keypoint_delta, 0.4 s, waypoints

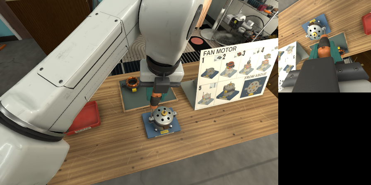R 50 310 202, 0 100 2, -100 0 1, 31. Base. Head -12 56. Camera 578, 0 83 56, 100 0 0

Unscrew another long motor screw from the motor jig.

R500508500470500500531500500 B500500500 E500500
